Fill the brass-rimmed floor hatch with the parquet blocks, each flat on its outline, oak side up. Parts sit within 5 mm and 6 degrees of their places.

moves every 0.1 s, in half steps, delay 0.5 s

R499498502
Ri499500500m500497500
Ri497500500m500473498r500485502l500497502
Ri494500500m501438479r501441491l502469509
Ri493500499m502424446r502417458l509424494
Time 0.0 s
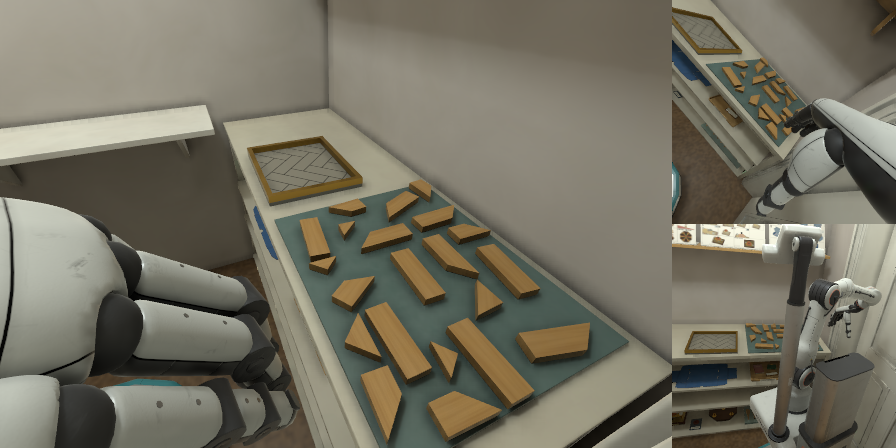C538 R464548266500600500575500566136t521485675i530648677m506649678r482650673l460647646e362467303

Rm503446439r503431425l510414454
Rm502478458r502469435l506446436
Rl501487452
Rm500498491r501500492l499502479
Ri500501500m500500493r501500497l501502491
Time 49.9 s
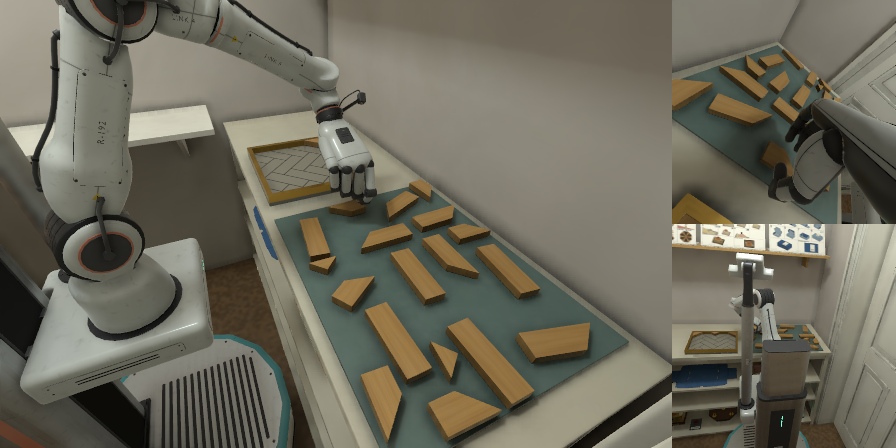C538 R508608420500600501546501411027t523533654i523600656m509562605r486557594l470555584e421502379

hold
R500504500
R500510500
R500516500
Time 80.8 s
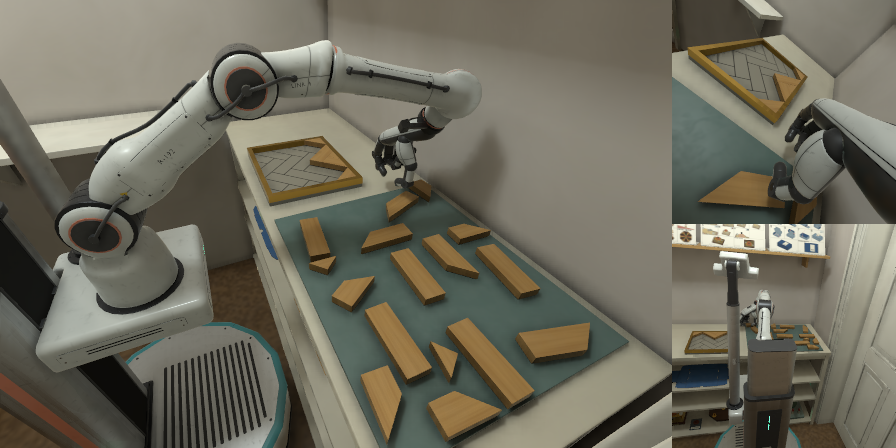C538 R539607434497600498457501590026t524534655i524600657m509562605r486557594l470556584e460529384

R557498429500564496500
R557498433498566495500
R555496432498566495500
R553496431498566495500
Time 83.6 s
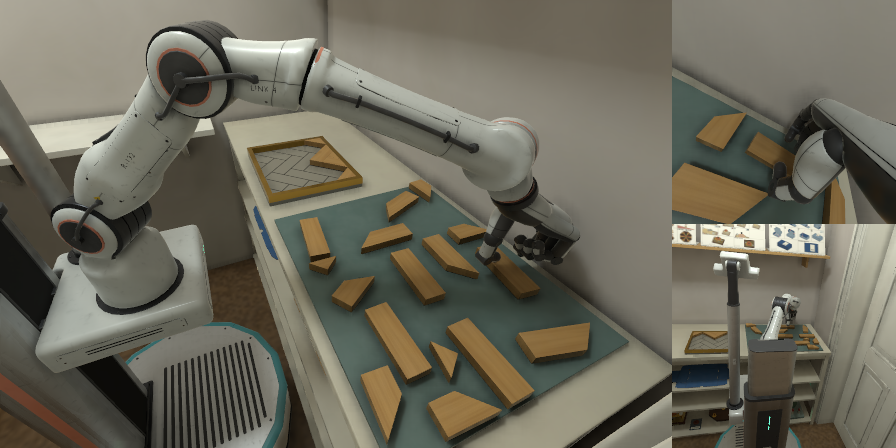C538 R584610365500600500596500526026t524534655i524600657m509562605r486557594l470556584e453520361

R500516500
R498516499
R498514499501500498500
R498508499
R497504501
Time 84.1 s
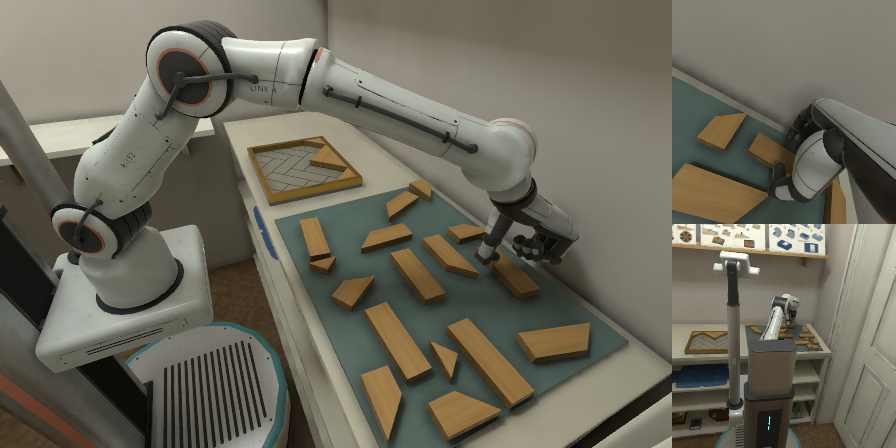C538 R584611365500600500596500526026t524534655i524600657m509562605r486557594l470556584e454520361

hold
hold
R498498499t500504500i500497500
Rt500506500i500494500
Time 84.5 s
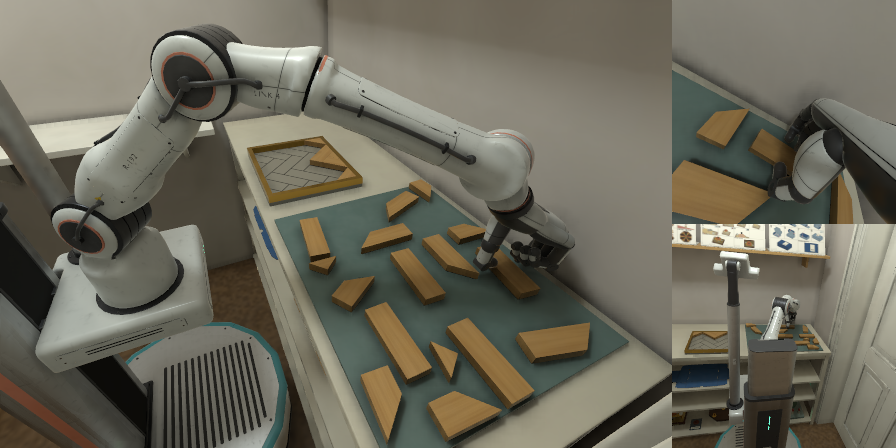C538 R584615365500600500596500526026t524534655i524600657m509562605r486557594l470556584e454521361

hold
Rt500499500i500498500
Rt500502498i501496498m500500499r500500499l500500499
Rm500500497r500501497l500500498
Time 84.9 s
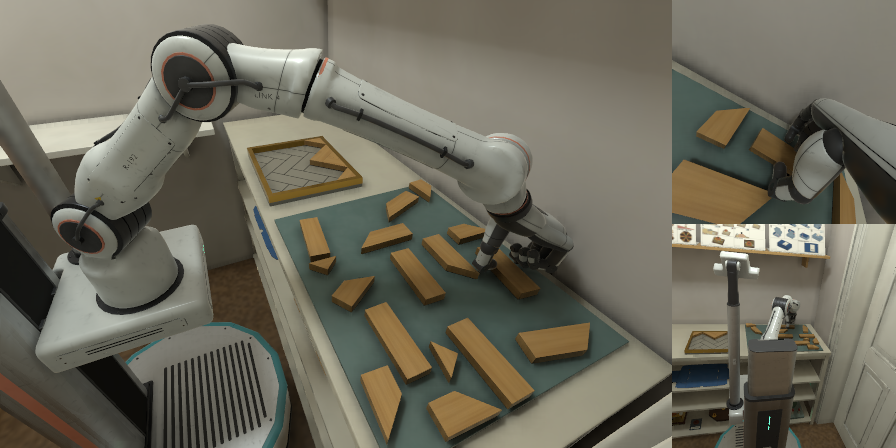C538 R584615365500600500596500526025t524534655i524600657m509562605r486557594l470556584e454521361

Rt500504498i501496498m500500496r500501496l501500497
R497492501t500505499m500500496
R497486501i500495499m500500497r500500497l501501497
R497476501t501506498m500500497r500501497
R498470499t501507498i501494498m500500497r500501497l500501498
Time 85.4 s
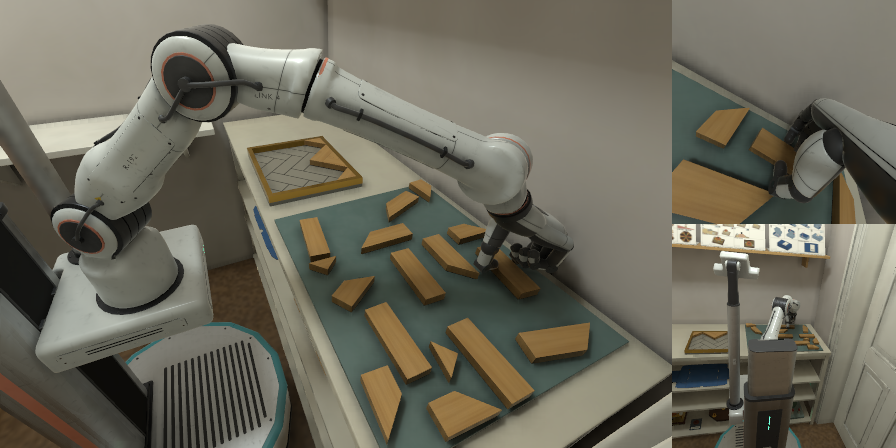C538 R584615365500600500596500526021t524536655i524596656m509562604r486557592l469556583e454521361

R498468499t501508497i501493497m500500497r500501497l500500498
R500474500
R499482502t501509498i502491497m500500498r500501498l500500498
R497490501
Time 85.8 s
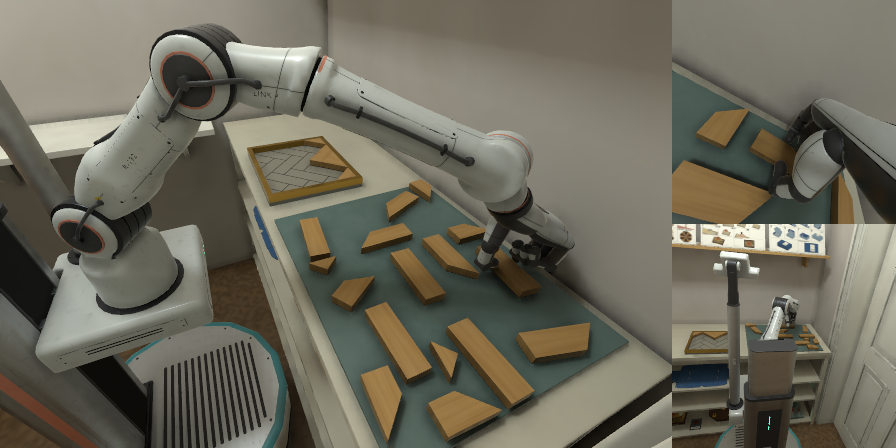C538 R584613365500600500596500526021t524537655i524595657m509562599r486558588l470557580e454520361

Rt501510497i502490496m500500498r499501498l500501498
hold
Rt501512496i501489496m500501498r500500498
hold
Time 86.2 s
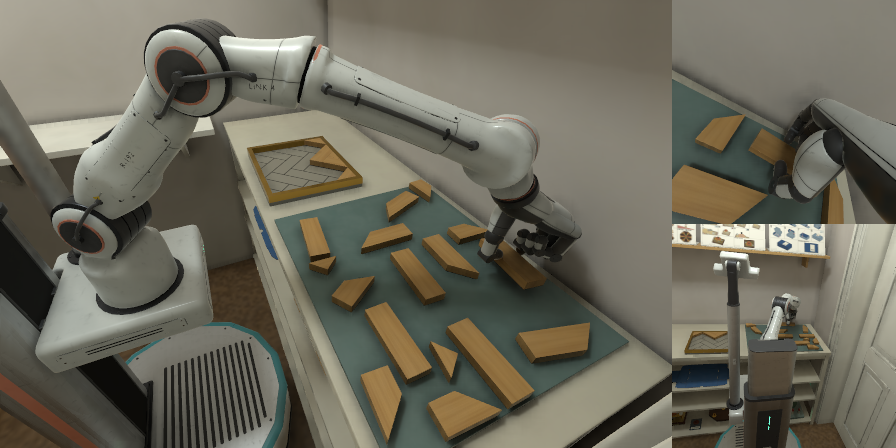C538 R584608365500600500596500526021t524537655i524596657m509562596r486559585l469557577e453520361

R497496503500498500500t501513495i502488495m500501498r500501498l501501499
R491488520500496500500
R483480545500494500500t501514495i502487495m500500498r500501498l501501498
R471476577500488500500t501515494i502486494m500500498
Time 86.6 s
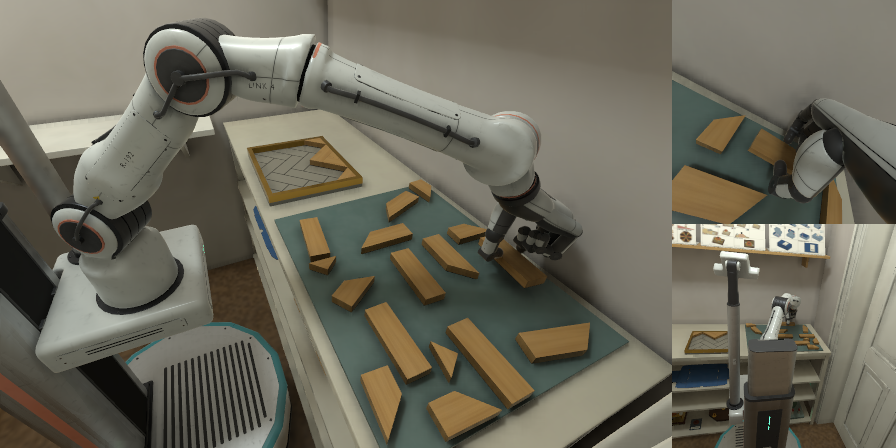C538 R584608365500600500596500526021t524537655i524595657m509563594r486560583l469558576e453519361

R460478603500484500500
R450486618500480500500m500500498r499501498l500500499
R441494627501478503500
R433498630501476503500
